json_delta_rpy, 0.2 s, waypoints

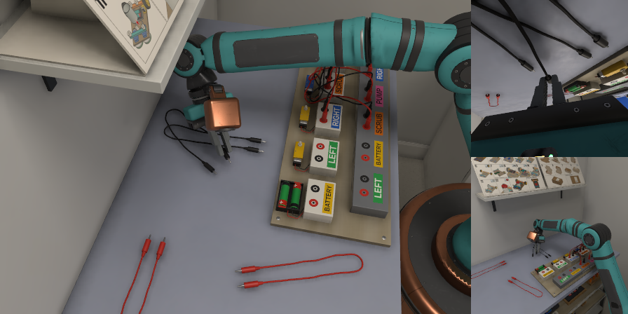R 813 -77 54, -30 52 -80, -87 -49 1, 11. Camera 797 587 852, -1 -63 -78, -100 1 0

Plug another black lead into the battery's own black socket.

{"arm": {"position": {"x": -80.8, "y": 45.9, "z": 52.2}, "rotation": {"roll": -29.5, "pitch": -15.9, "yaw": -10.4}, "grip": 0.00}}
